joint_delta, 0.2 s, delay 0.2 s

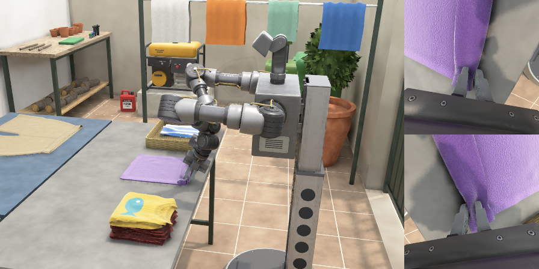R joints 96 4 -122 129 -74 -37 127, 432 -96 21, 43 5 -90, 90 -3 43, 15. L joints 96 1 -122 133 -78 -38 134, 414 95 21, 44 -5 -90, -90 -2 -44, 14. Torso joints 687. Base. Camera 62 1799 923, 16 -92 -37, -98 -17 1

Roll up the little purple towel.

R493459468512460444584490 L493455465510460455587490 B500500500
